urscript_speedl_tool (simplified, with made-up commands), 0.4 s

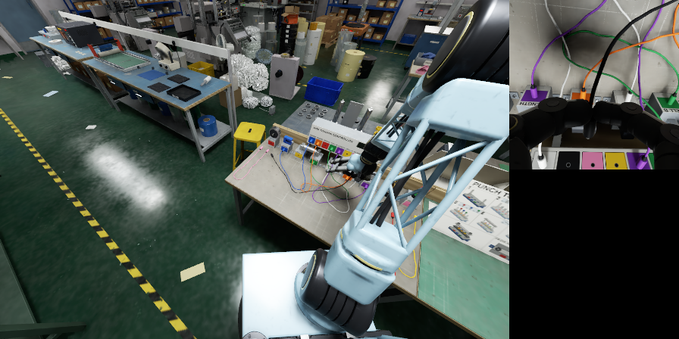R 509 705 562, 10 96 25, -85 -5 53, 0, tips 0 -14 158, 30 110 168, 0 9 160, -30 111 168. Base. Camera 901, 0 76 65, 100 0 0

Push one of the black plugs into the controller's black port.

speedl(in_tool([-0.156, -0.079, 0.061, 0.00, 0.00, 0.00]), a=5)
rq_move(255)
set_thumb([0.000, 0.000, 0.000])
set_index([0.000, -0.002, 0.002])
set_middle([0.000, 0.000, 0.000])
set_ring([0.000, -0.006, 0.004])
set_base([0.000, 0.000, 0.000])
